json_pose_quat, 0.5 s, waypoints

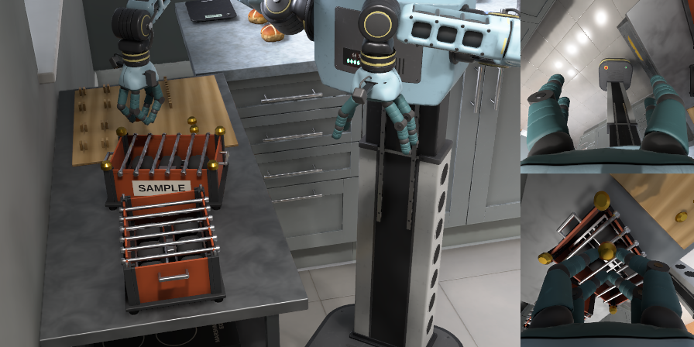R 323 -479 175, 0 -1 -100, -98 22 0, 20, tips 19 -18 131, 19 18 131, -19 6 130, -19 -6 130. L 397 108 296, 0 0 -100, 0 -100 0, 112, tips 19 66 131, 19 -66 131, -19 -66 131, -19 66 131. Base. Camera 1554 549 960, -74 -44 -51, -49 87 -4
{"right": {"position": [0.323, -0.479, 0.175], "rotation": [0.006, 0.624, -0.782, 0.003], "gripper": 0.020, "thumb": [0.019, -0.018, 0.131], "index": [0.019, 0.018, 0.131], "middle": [-0.019, 0.006, 0.130], "ring": [-0.019, -0.006, 0.130]}, "left": {"position": [0.397, 0.108, 0.296], "rotation": [0.001, -1.000, 0.000, 0.001], "gripper": 0.112, "thumb": [0.019, 0.066, 0.131], "index": [0.019, -0.066, 0.131], "middle": [-0.019, -0.066, 0.131], "ring": [-0.019, 0.066, 0.131]}, "base": [0.000, 0.000, 0.000]}

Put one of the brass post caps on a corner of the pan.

{"right": {"position": [0.409, -0.287, 0.160], "rotation": [0.001, 0.770, -0.638, 0.001], "gripper": 0.005, "thumb": [0.019, -0.012, 0.129], "index": [0.019, 0.010, 0.128], "middle": [-0.019, 0.001, 0.127], "ring": [-0.019, 0.000, 0.128]}, "left": {"rotation": [0.000, -1.000, 0.000, 0.001]}}
